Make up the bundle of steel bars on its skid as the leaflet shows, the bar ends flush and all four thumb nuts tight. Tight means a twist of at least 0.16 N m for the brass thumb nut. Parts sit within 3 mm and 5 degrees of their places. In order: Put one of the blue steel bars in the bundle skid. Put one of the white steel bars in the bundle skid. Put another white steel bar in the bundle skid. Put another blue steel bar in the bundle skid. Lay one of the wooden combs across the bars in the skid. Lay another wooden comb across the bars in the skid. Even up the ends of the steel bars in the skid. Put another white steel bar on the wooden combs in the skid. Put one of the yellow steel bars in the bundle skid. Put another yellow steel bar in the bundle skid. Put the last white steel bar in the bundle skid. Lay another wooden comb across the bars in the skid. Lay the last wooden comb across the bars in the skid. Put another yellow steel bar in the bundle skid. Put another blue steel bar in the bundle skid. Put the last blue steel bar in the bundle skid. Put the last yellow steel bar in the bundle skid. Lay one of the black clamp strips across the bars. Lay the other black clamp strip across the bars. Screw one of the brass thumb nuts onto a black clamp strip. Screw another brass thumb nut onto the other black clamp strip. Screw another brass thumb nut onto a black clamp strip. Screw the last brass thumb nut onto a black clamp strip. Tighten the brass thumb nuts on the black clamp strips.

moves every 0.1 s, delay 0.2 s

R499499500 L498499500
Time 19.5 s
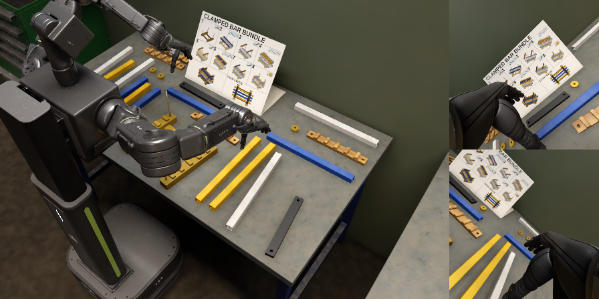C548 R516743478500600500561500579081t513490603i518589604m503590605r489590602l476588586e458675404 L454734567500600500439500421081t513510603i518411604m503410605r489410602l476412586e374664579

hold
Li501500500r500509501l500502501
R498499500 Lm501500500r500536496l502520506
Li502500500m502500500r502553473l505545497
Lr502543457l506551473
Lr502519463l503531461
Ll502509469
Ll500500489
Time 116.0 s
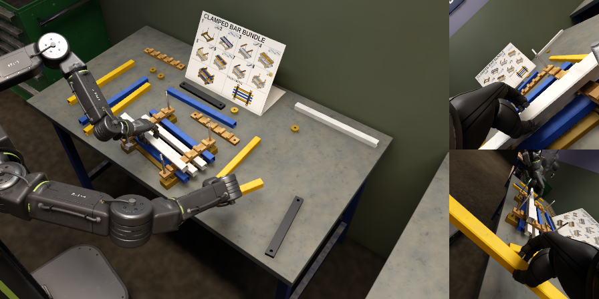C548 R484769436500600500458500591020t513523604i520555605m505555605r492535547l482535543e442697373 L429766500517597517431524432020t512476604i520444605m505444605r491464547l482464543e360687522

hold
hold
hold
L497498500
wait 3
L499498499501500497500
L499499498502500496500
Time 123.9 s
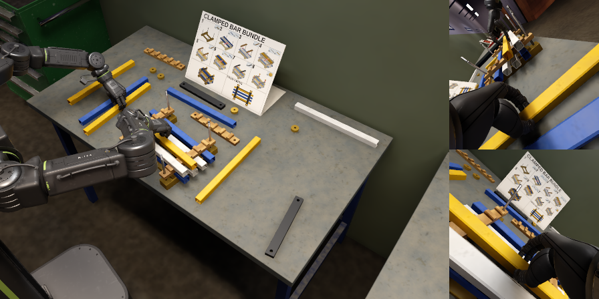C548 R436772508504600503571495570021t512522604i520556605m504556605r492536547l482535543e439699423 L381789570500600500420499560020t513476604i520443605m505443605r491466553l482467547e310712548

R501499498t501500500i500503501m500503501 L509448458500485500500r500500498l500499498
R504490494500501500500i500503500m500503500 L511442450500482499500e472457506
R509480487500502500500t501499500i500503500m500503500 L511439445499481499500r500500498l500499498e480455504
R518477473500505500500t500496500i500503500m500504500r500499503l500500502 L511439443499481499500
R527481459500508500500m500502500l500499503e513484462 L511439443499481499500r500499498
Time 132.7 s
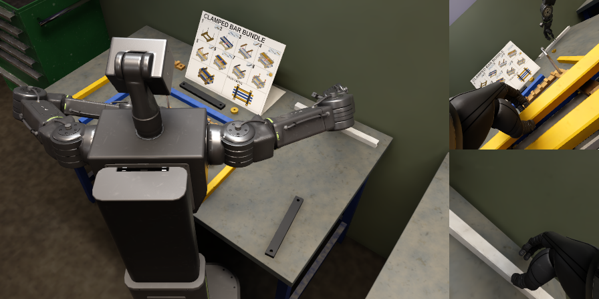C548 R603781542500600500562500578033t512517604i520562606m506562606r492533556l482533550e573699460 L443766515517597517431524432020t513476604i520444605m505444605r492464547l482465543e348707482

hold
hold
hold
hold
hold
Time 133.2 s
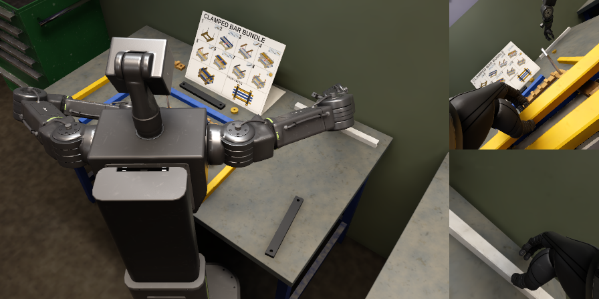C548 R603781542500600500562500578033t512517604i520562606m506562606r492533556l482533550e573699460 L443766515518597517431525432020t513476604i520444605m505444605r492464547l482465543e348707481

hold
R499505498 L498505498503500497500
R499512497500499500500 L498510496506500495500
R498518497 L498512496
R498518498 L498510496
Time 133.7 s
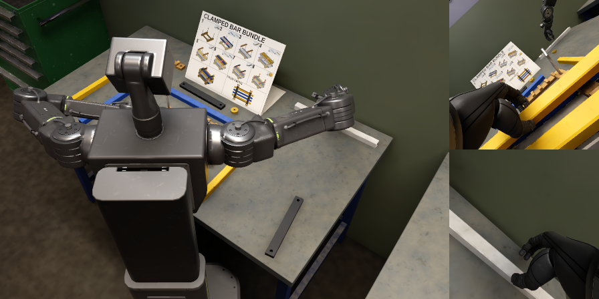C548 R603781542500600500562500578033t512517604i520562606m506562606r492533556l482533550e573699460 L443767515518597518431526432020t513476604i520444605m505444605r492464547l482465543e347708481

R499515499 L497506496
R500510499t500503500i500496500m500496500 L496502496
R499505499t500508500i500491500m500494500 L496501496498500502500
R498502499t500510500i500494500m500494500 L497501496495500505500
Rt500504500i500494500m500494500 L500502499490500510500t501484495i499510497e515478522
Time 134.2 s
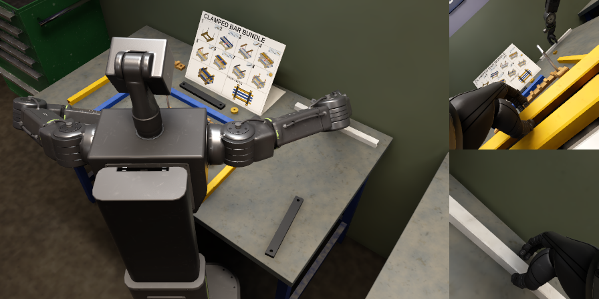C548 R603789542500600500561500579029t512518604i520560606m506560606r492533556l482533550e571703463 L443771514522595522432531433020t513476604i520444605m505443606r492464547l482465543e346713478

Rt500501499i500497499m500498499 L502503502486500514500
Rt501508498i499493498m500495498r500500499l500500499 L504502504486500514500
R498497498t502516495i498491497m499493496r500500497l501500498 L505502505489500511500t501489497i499509498m500508497
R494486497t503521493i498490497m499491496 L503501503494500507500t500496499i500503499m500503499
R489471496r500500497l501500498 Lt500499500i500499500m500499500
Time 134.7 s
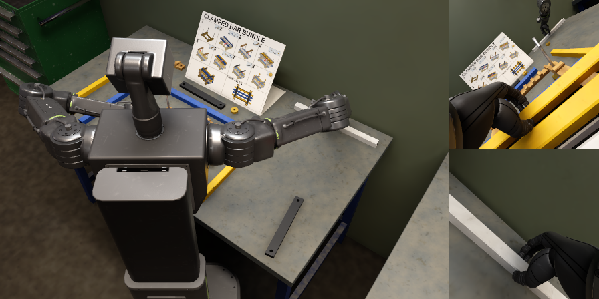C548 R603789542500600500561500579022t512521605i520555606m506556605r492533556l482533550e570704463 L443772514508599508429511430020t512475604i520443606m505443606r492464547l482465543e352705486

R480452496i499489497l500500498e514475478 Lt500499499i500497500m500497500
R471437494t502519494r500500498l500500498e516472471 L498499500i500498500m500498500
R465429493r500500498l500500498e515475469 L496489501500499499500t500499499i500498500m500498500
R463426492e511482470 L492478503500498499500t500502500i500495500m500496500
R463428492r500500498l500501498e507485475 L480475507500493500500t500508500i500494500m500494500r500500501l500500501
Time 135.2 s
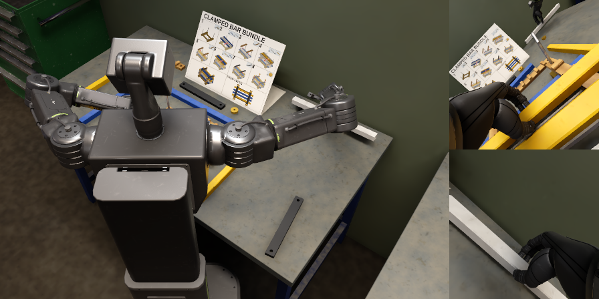C548 R596773540500600500562500579020t513523604i520555606m505555605r492533551l482533546e576694452 L444772515501600502429503430025t512478604i520441605m505441606r492464547l482465543e356701489

R463433492 L467480513500489500500t500508501r500502505l500502505
R463449493 L450489520499483500500r500501504
R462469493r500501499l500501499 L438497526499478500500l500500502e469494472
R459498492 L430502530499475500500r500500502l501500501e470495470
R456522492500500500500 L428503531500475500500l501500501e473496470
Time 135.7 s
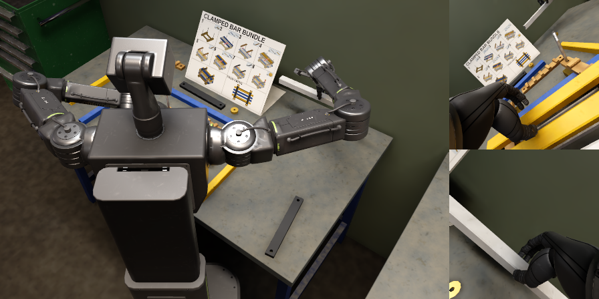C548 R580747538500600500562499579020t513523604i520555606m505555605r492533549l482534544e579690444 L431764521502600502441503420038t512486604i520435605m505435606r492466551l482467548e345695481

R452542491t501519494r499501499 L427504532500474500500m500501500l501501502
R449551490 L427506531500474501500r500500502
R448553490 L427509531499474501500l500500501
R451550490e487509533 L428512531499475501500r500500502
R460541492 L428514531500475500500l500500501e495504492
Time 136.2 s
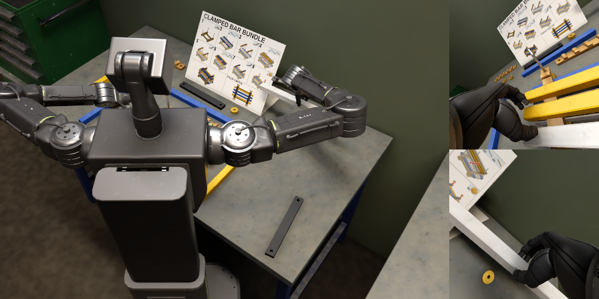C548 R560760535501600500562499579020t512523604i520555606m505555605r491535548l482535543e576692452 L400766535501600501475502403039t512486605i520435605m505436606r492466554l482468549e336695470

R471530494 L429516530500475500500e499504498
R483516495 L428516530500474501500e502503503
R492506497 L430516530500475501500
L433515529500476502500
R500498499 L438514526500478501500
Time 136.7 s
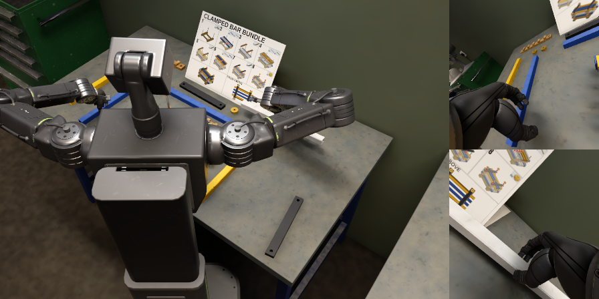C548 R546776532500600500562500579020t512523604i520555606m505555605r491535548l482535543e573695460 L369773549502600500513500401038t512486605i520435605m505436606r492466555l482468550e335697468

L450511522501481501500
L462509516501486501500
L479505509501492501500
L491502503
hold
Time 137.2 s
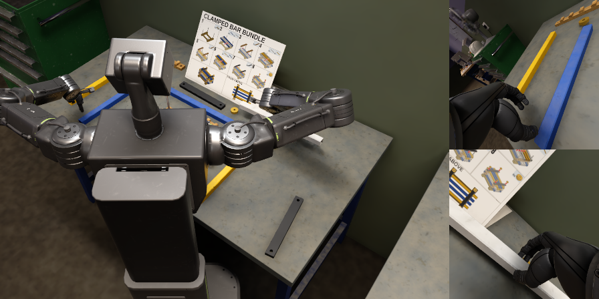C548 R546776532500600500562500579020t512523604i520555606m505555605r491535548l482535543e573695460 L347778559501600500540500408038t512486605i520435605m505436606r492466555l482468550e338700472

hold
hold
hold
hold
R500499499
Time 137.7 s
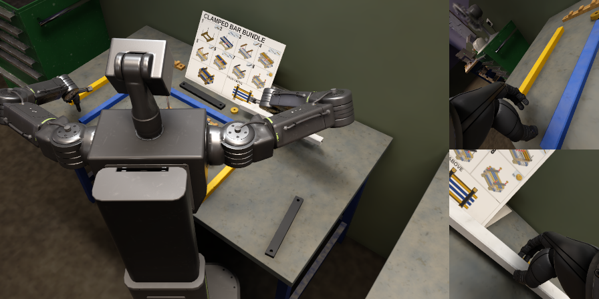C548 R546776532500600500562500579020t512523604i520555606m505555605r491535548l482535543e573695460 L344779560500600500542500409038t512486605i520435605m505436606r492466555l482468550e338701473

Rt503519494i498489496m500492497r500501499 L501499499
hold
R500498499
hold
hold
B500502498
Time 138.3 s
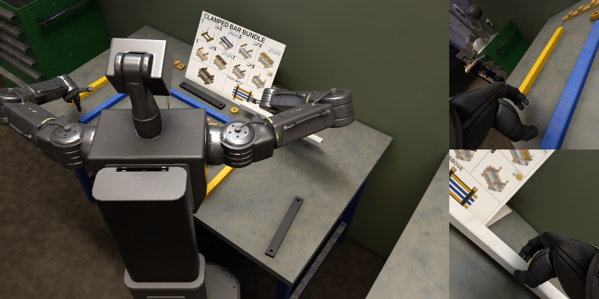C548 R546776532500600500562500579020t512523604i519555605m505555605r491536547l482535543e573695460 L345779560500600500542500409038t512486605i520435605m505436606r492466555l482468550e338701473

B500506494
L499500499 B501513487
B502520479
B503527471
B503533465
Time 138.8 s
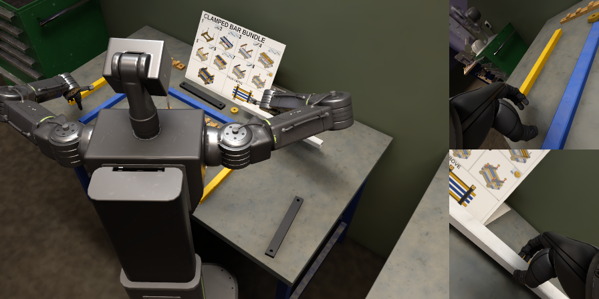C548 R546776529500600500565500576020t512523604i519555605m505555605r491536547l482535543e569695456 L346779565500600501539500408038t512486605i520435605m505436606r492466555l482468550e336701477

B504539459
B505545453
B506550447
B506554442
B507558438
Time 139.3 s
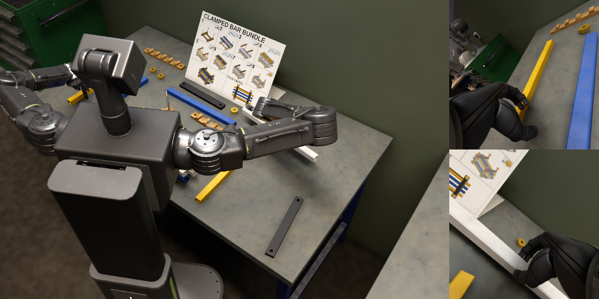C548 R542776515500600500576500565020t512523604i519555605m505555605r491536547l482535543e554695440 L350779583500600500524500403038t512486605i520435605m505436606r492466555l482468550e327701499

B508562435
B508565432
B508567429
B509568427
B510569426
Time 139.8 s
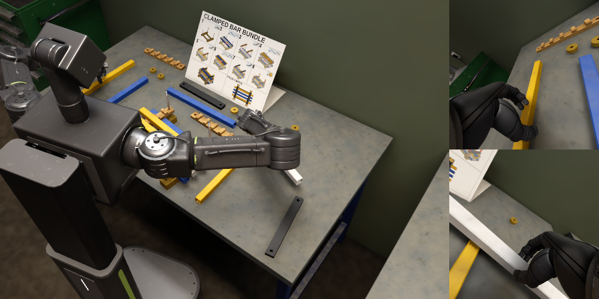C548 R532776496500600500590500544020t512523604i519555605m505555605r491536547l482535543e525695420 L363779609500600500499500400038t512486605i520435605m505436606r492466555l482468550e320701533

R500498500 B509570426
B509569427
B509567429
B509565431
B508563434
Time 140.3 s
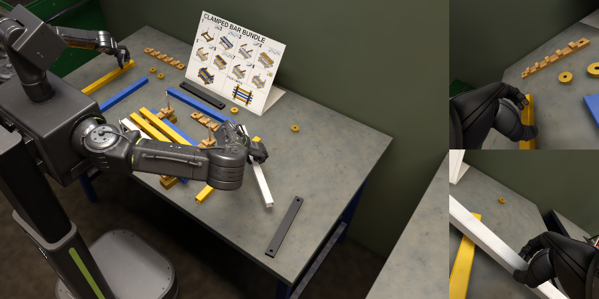C548 R517776479500600500598500518020t512523604i519555605m505555605r491536547l482535543e489695407 L385779634501600500471500404038t512486605i520435605m505436606r492466555l482468550e322701572

B507559437
B506555441
B506551446
B505546452
B504540457
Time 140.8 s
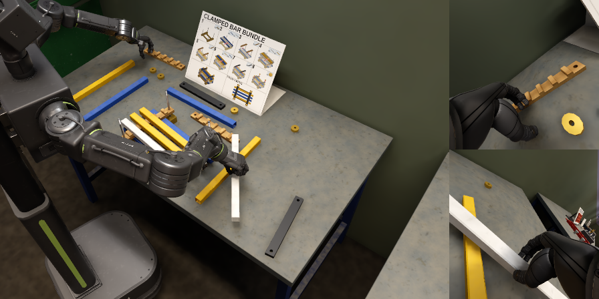C548 R500776468500600500600500495020t512523604i519555605m505555605r491536547l482535543e457695405 L407779649501600500450500413038t512486605i520435605m505436606r492466555l482468550e332701604

B504534463
B503528470
B502522478
B501515485
B500508492
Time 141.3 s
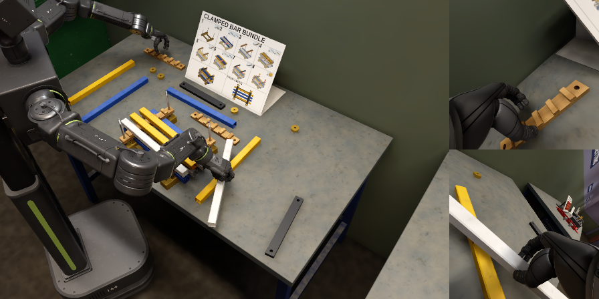C548 R490776464500600500598500482020t512523604i519555605m505555605r491536547l482535543e439695406 L421779655501600500440500420038t512486605i520435605m505436606r492466555l482468550e341701620

hold
hold
hold
hold
hold
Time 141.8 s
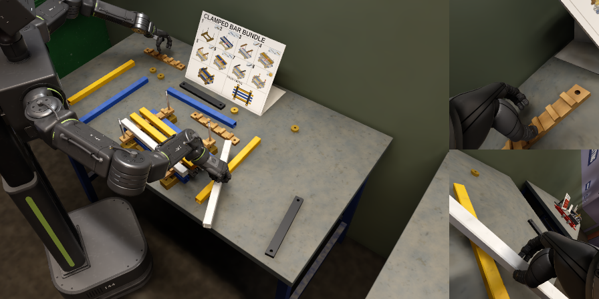C548 R489776463500600500598500481020t512523604i519555605m505555605r491536547l482535543e437695407 L423779655501600500438500421038t512486605i520435605m505436606r492466555l482468550e342701621

hold
hold
hold
R498485501 L496500500
R497469502500499500500 L494501500500499500500
R496448504500498500500 L492501500
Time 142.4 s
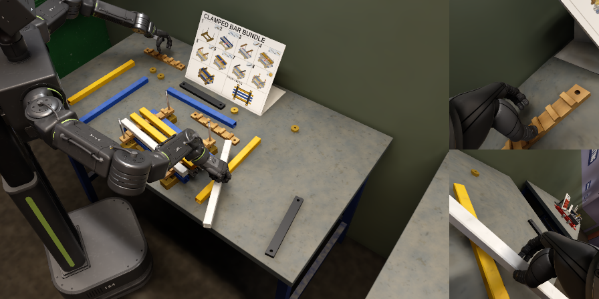C548 R489776463500600500598500481020t512523604i519555605m505555605r491536547l482535543e437695406 L423779655501600500438500421038t512486605i520435605m505436606r492466555l482468550e342701621

R495434506500497500500 L492501500500499500500
R493428509500496500500 L494501500500499500500
R490430512500494500500e494481495 L496503500
R485443520500490500500 L498510500
R479459530500485500500 L499518500
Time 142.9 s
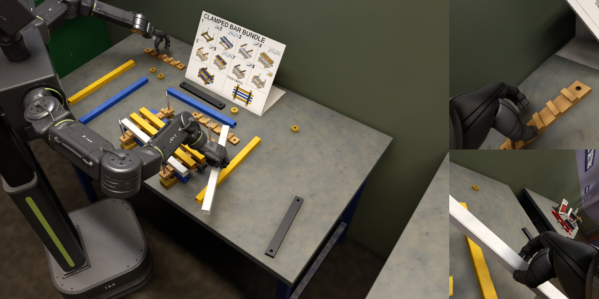C548 R487752466500600500599500484020t512523604i519555605m505555605r491536547l482535543e432689401 L420780656500600500439500420038t512486605i520435605m505436606r492466555l482468550e340701622

R470478544500479499500 L499524500
R463491555501473498500 L499526500
R458500562502470497500e518493526 L499521500
R456504565504469496500e520494530 L499514499t500497500i500503500m500504500
R455505564505469494500e520496532 L499507499t500491500i500509500m500506500
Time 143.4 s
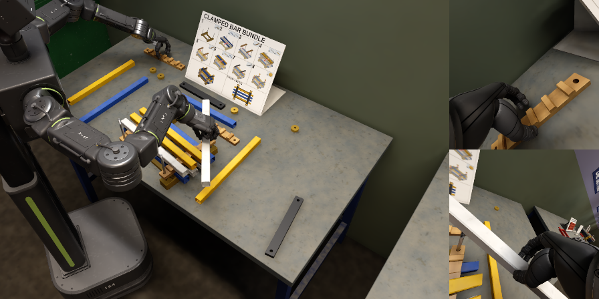C548 R476740483502600501599498513020t512523604i519555605m505555605r491536547l482535543e436685406 L420789656500600500440500420038t512486605i520435605m505436606r492466555l482468550e343706620

R455506562506469492500e519500535 L499503499t500489500i500511500m500506500
R457507558506470490500e519504536 Lt500495500i500506500m500506500e505501500
R460508554506473490500e518507537 Lt501497499i499502499m500503499
R467515544506478491500e515514533 Lt501489497i499506498m500505498r500500498l500499498
R475526533505484493500t502520493i499490497r500501500e512522529 L498499498t502481494i499509497m500508496l501500498
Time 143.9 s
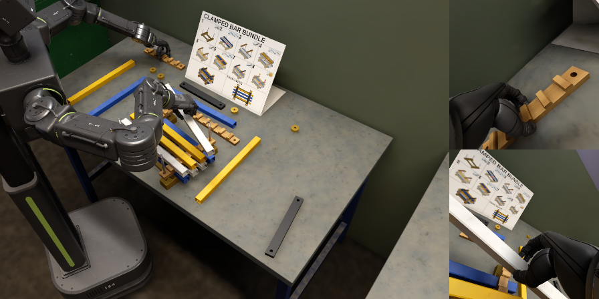C548 R458742510512599509582485555020t512523604i519555605m505555605r491536547l482535543e445685421 L420792656501600500440500420027t512481605i521441606m505441606r492466555l482468550e345707620

R485541518504490495500e509528521 L497492491500504500500t502479494i499509498m500509497r500500497l501500498
R492551508 L496484481500510500500i498510498l501500498
R496549502 L494478468500517500500r500500498l500500498
R497539499 L491475458500522500500i499511497m499510496r500500498l500500498
R498523498 L489475450500526500500r500500498l500500498
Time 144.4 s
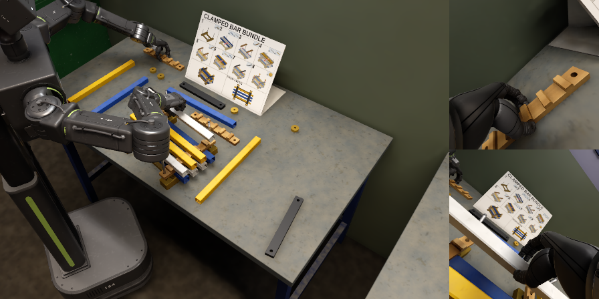C548 R451758522517597517569476568020t512523604i520555605m505556605r491536547l482535543e448696430 L420789652500600500434500425025t513479604i520442606m506442605r492466552l483467547e340704621

L489474446500529500500
L489474443500530500500m499509497r500500498l500500498
L489474443499530500500
L489475443499530500500
L489474443499530500500m500509497r500499498l500499499
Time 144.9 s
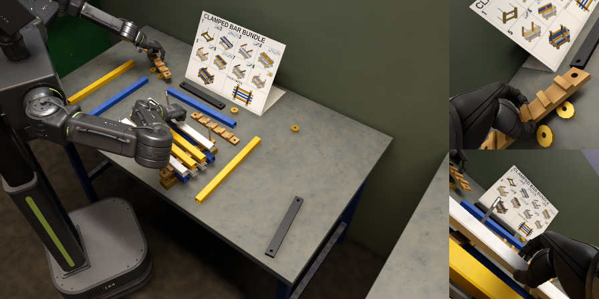C548 R450766522517597518569475568020t512523604i520555605m505555605r491536547l482535543e448701431 L415778631500600501410501456025t513480604i520442605m505442605r492466549l482467545e326698623

L489474442499531501500
L488474442499531501500e491488500
L488475443499531500500e495489500
R499499499 L489475444499530500500r499499499l500499500
L489477446499528500500
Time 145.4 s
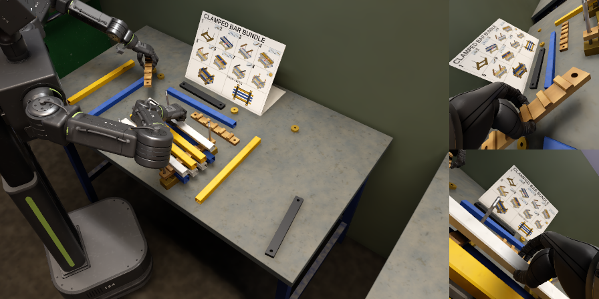C548 R450766522517597518569475568020t512523604i520555605m505556605r491536547l482535543e448700431 L410768606500600501400500500025t513480604i520442605m505442605r492465547l482466543e320693623

L490478450500526500500
L492482459500521500500
L494486469499516500500
L496491482499510501500
hold
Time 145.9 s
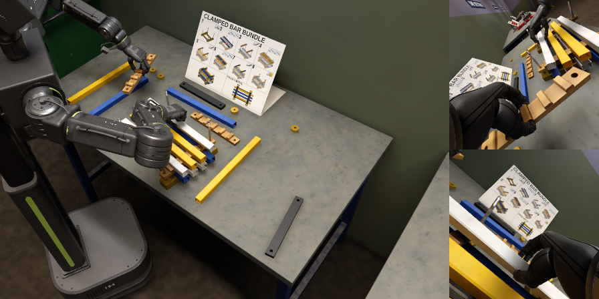C548 R450766522517597518569475568020t512523604i520555605m505556605r491536547l482535543e448700431 L406759586501600501407500538025t513480604i520442605m505442605r491464547l482465543e320691623

hold
hold
hold
R499503499503500497500
R498509498505500494500
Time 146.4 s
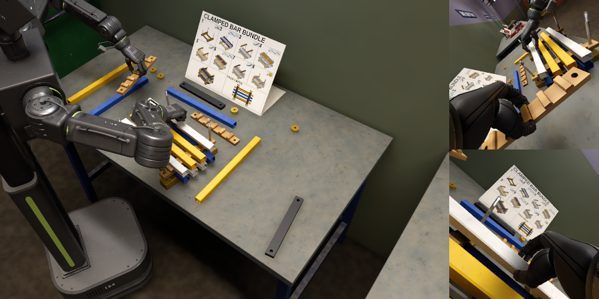C548 R450766522517597518569475568020t512523604i520555605m505556605r491536547l482535543e448700431 L406757583500600500410500543025t513480604i520442605m505442605r491464547l482465543e321691623

R498511498505500495500
R498510498503500497500
R498505497
R497502496500500500500
R496500496498500502500
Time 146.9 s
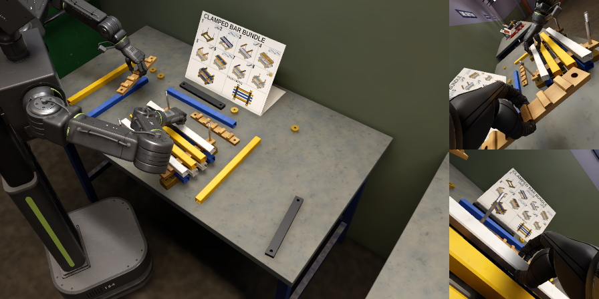C548 R450771522523595522567468567020t512523604i520555605m505556605r491536547l482535543e447706430 L406757583500600500410500543025t513480604i520442605m505442605r491464547l482465543e321691623

R497500497495500505500
R500501500489500511500e507481513
R502502502485500515500t503517494i499487496m499490496 Le501498500
R504502504486500514500
R505501506490500510500t502513496i499490497m500492497
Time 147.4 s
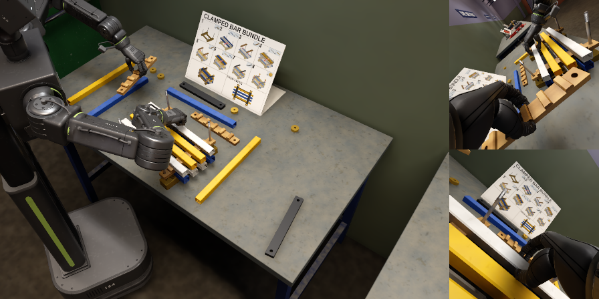C548 R450772522512599512570483569020t512525604i520557606m505557606r491536547l482535543e449701434 L406757583500600500410500543025t513480604i520442605m505442605r491464547l482465543e320691623

R503501504494500506500t500505499i499497499m500497499
Rt500501500i499501500m500501500
Rt500500499i500502500m500502500
Rt500500499i500503500m500503500
Rt500499500i500503500m500503500
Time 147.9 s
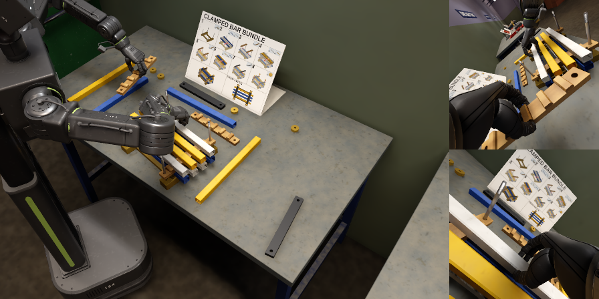C548 R451772523502600502571497570023t512521604i520557605m505557605r491536547l482535543e450696439 L406757583500600500410500543025t513480604i520442605m505442605r491464547l482465543e321690623

Rt500499500i500503500m500503500 L500499497
Ri500502500 L502497486500502499500
R500498499t500498500i500504500m500503500r500500501l500500501 L506493472500505499500
R500488499t501494501i500505500m500504500r500498503 L510489453499509498500
R502478500i500503500r500497504l500498504 L514486439498512497500e546490499
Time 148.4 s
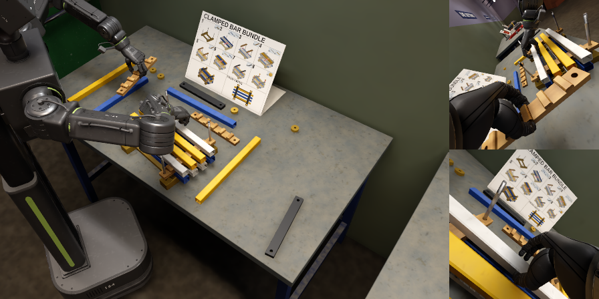C548 R451772523502600502571497570030t512519604i520562605m505562605r491536547l482535543e450696439 L407757579500600500411500545025t513480604i520442605m505442605r491464547l482465543e323690623

R508473503r500499504l500499503 L516485430496514496500
R515475507500499500500t500499500r500500503l501498503 L517484427495515494500
R526486514499498501500r500500503l501499502e502485510 L516485428494515492500
R536501520499498501500l501499502e503492518 L514487433493514491500
R544518524499498501500r500500502 L510491445493511491500
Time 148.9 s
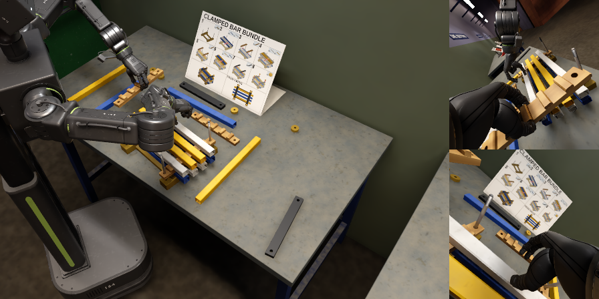C548 R456763525502600502570497571038t512514605i520565606m505565605r492534553l482533548e450690439 L414750550506600495422508562025t513480604i520442605m505442605r491464547l482465543e346687621

R547530526499497500500r500500502l500500501 L507497460494508493500
R546534525499497500500 L504498476
R542534523l500500501e500518538
R534528518500498500500
R525520513 L499499499499500499500
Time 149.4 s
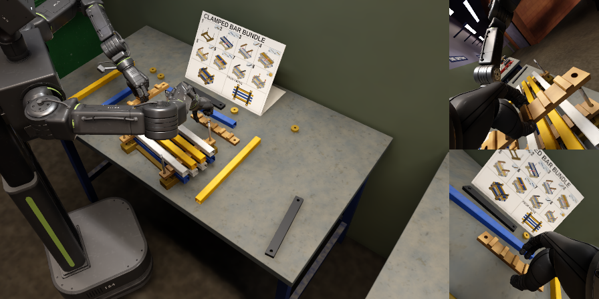C548 R476775536500600500568501574038t512514605i520565606m505565605r492534556l482532549e452695453 L418748534514598487431519569025t513480604i520442605m505442605r491464547l482465543e357692617

R514511507
hold
hold
hold
hold
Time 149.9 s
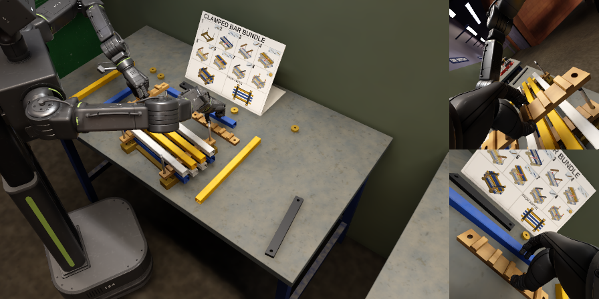C548 R483780540500600500567500575038t512514605i520565606m505565605r492534556l482532550e451698459 L418748533514598486431520569025t513480604i520442605m505442605r491464547l482465543e357692617

hold
R499500499
R498501499
hold
hold
R499499499
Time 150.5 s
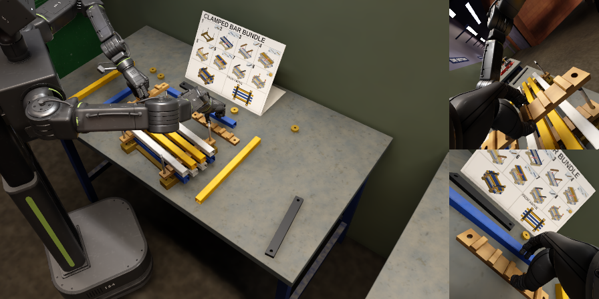C548 R483781540500600500567500574038t512514605i520565606m505565605r492534556l482532550e451698459 L418748533514598486431520569025t513480604i520442605m505442605r491464547l482465543e357692617

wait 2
L499501500499501500500
L500503501497501499500
L500505501
L499507500
L499506499
L500503498
